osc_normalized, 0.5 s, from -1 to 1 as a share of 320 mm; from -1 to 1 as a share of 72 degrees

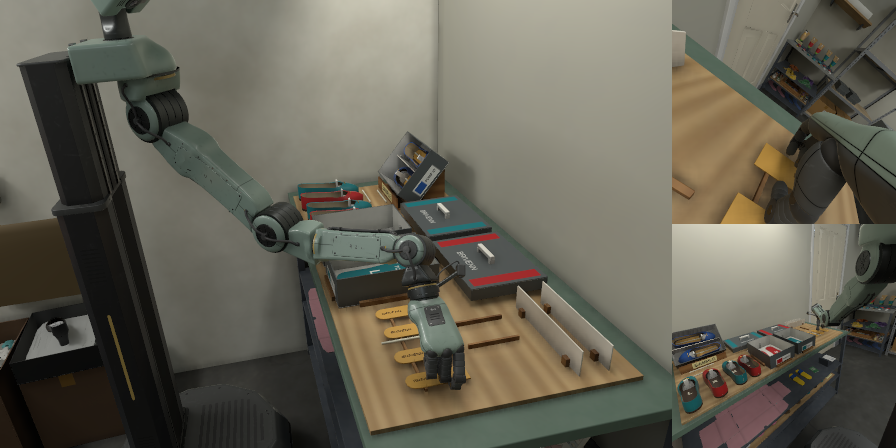R 631 -527 20, 0 -1 -100, 3 -100 1, 29, tips 22 23 128, 22 89 130, 8 52 90, -13 49 79. Base. Camera 333 -1349 767, 11 90 -41, 99 -15 -7

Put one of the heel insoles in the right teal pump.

[-0.003, 0.000, -0.010, -0.004, 0.002, 0.003, 0.51, 0.000, 0.000, 0.000, 0.000, 0.000, 0.000, 0.000, 0.000, 0.000, 0.000, 0.000, 0.000, 0.000, 0.000, 0.000]
